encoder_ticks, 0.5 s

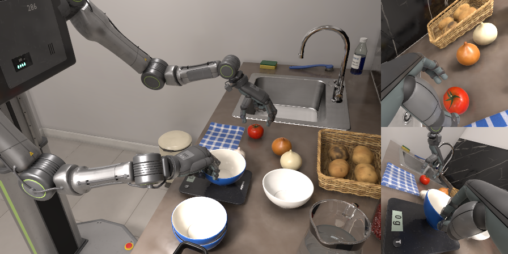R joints 24 -4 84 49 -66 -56, 678 2 94, 23 40 -89, 45 77 46, 0, tips 17 49 147, 23 65 150, 4 63 149, -16 68 144, -33 61 130. L joints 32 22 74 16 -69 9, 776 386 78, 0 0 -100, -100 -8 0, 77, tips 18 -9 148, 28 -104 149, 7 -105 149, -12 -48 78, -25 -47 70. Torso joints 945. Camera 933 -717 736, -32 79 -52, 94 34 -6
2319,2007,3007,2607,1293,1415,0,17,49,147,23,65,150,4,63,149,-16,68,144,-33,61,130,2411,2298,2893,2236,1262,2146,77,18,-9,148,28,-104,149,7,-105,149,-12,-48,78,-25,-47,70,945

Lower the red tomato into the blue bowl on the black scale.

2313,2007,2988,2620,1312,1387,0,22,84,129,23,41,139,6,54,144,-15,62,142,-33,61,130,2401,2284,2844,2228,1321,2134,77,17,-8,148,28,-103,149,7,-103,149,-12,-48,79,-25,-47,71,945
